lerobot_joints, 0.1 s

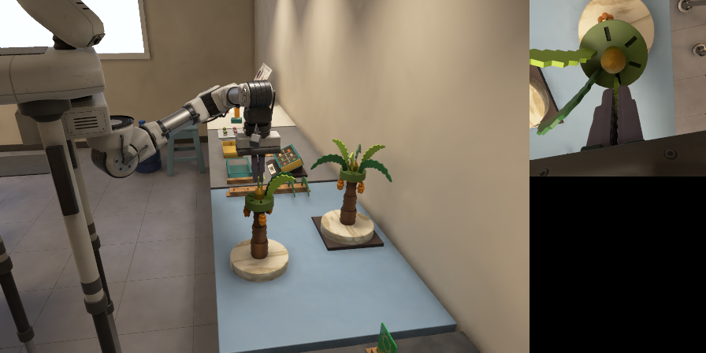R joints -20 106 70 110 68 103 10, 576 -264 261, 1 0 -100, -97 26 -1, 3. Torso joints 581. Base. Camera 204 -1087 674, 39 82 -41, 90 -43 0
{"j1.pos": -20.0, "j2.pos": 106.0, "j3.pos": 69.8, "j4.pos": 109.8, "j5.pos": 67.9, "j6.pos": 102.6, "j7.pos": 9.9, "grip.pos": 3, "t1.pos": 581.1, "forward.pos": 0.0, "left.pos": 0.0, "turn_left.pos": 0.0}

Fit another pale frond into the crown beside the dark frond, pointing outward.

{"j1.pos": -19.7, "j2.pos": 105.9, "j3.pos": 70.5, "j4.pos": 110.2, "j5.pos": 68.3, "j6.pos": 102.6, "j7.pos": 10.0, "grip.pos": 0, "t1.pos": 581.1, "forward.pos": -0.1, "left.pos": 0.0, "turn_left.pos": 0.0}
